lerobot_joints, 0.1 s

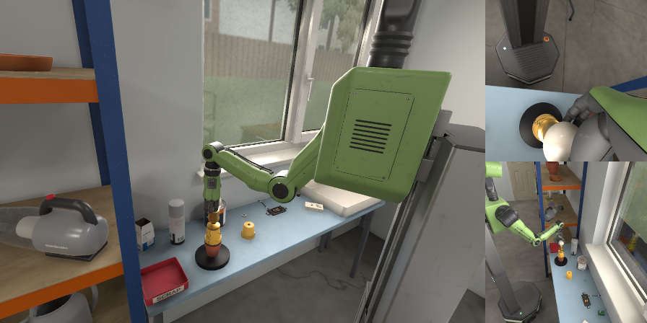R joints 26 -4 82 -108 -120, 529 -165 296, 32 -46 -83, -42 71 -56, 63, tips 15 7 125, 22 85 125, 4 85 125, -12 85 121. Torso joints 937. Base. Camera 55 555 812, 42 -83 -36, -88 -47 7
{"j1.pos": 25.9, "j2.pos": -3.9, "j3.pos": 81.9, "j4.pos": -107.7, "j5.pos": -120.0, "grip.pos": 65, "thumb_x.pos": 15.1, "thumb_y.pos": 7.0, "thumb_z.pos": 124.6, "index_x.pos": 21.6, "index_y.pos": 84.7, "index_z.pos": 125.4, "middle_x.pos": 3.9, "middle_y.pos": 84.6, "middle_z.pos": 125.0, "ring_x.pos": -12.1, "ring_y.pos": 84.6, "ring_z.pos": 121.2, "t1.pos": 937.3, "forward.pos": 0.0, "left.pos": 0.0, "turn_left.pos": 0.0}

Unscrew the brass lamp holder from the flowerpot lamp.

{"j1.pos": 28.9, "j2.pos": -3.9, "j3.pos": 76.8, "j4.pos": -105.5, "j5.pos": -92.4, "grip.pos": 65, "thumb_x.pos": 15.2, "thumb_y.pos": 7.7, "thumb_z.pos": 124.6, "index_x.pos": 21.5, "index_y.pos": 84.4, "index_z.pos": 125.3, "middle_x.pos": 3.9, "middle_y.pos": 85.4, "middle_z.pos": 125.0, "ring_x.pos": -12.1, "ring_y.pos": 85.6, "ring_z.pos": 121.1, "t1.pos": 937.3, "forward.pos": 0.0, "left.pos": 0.0, "turn_left.pos": 0.0}
